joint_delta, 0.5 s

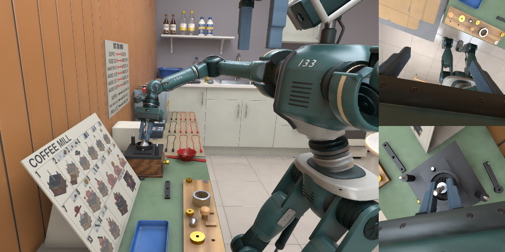R joints 97 59 -115 82 -61 53 -51, 543 -316 900, 21 40 -89, 88 -47 0, 18. L joints 145 53 -104 101 -51 113 -128, 350 261 1248, 0 0 -100, 0 -100 0, 110. Torso joints 389. Base. Camera 533 688 1224, -16 -95 -26, -99 16 3

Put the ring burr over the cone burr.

R505500500501497505504515
